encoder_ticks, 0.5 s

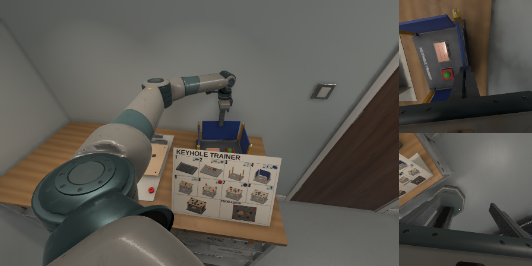R joints 130 48 -99 116 -57 97 -111, 467 -233 502, 0 0 -100, 0 -100 0, 128. L joints 79 52 -82 67 -96 87 151, 690 508 171, 0 0 -100, 68 73 0, 4. Torso joints 841. Base. Head 47 41. Camera 114 63 724, 51 56 -66, 74 -68 0
3524,2589,925,3368,1399,3151,780,128,2944,2643,1120,2812,952,3037,3769,4,841,0,0,2048,2588,2514

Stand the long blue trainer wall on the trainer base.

3524,2589,925,3368,1399,3151,780,128,2939,2641,1120,2807,950,3032,3773,0,841,0,0,2048,2588,2514
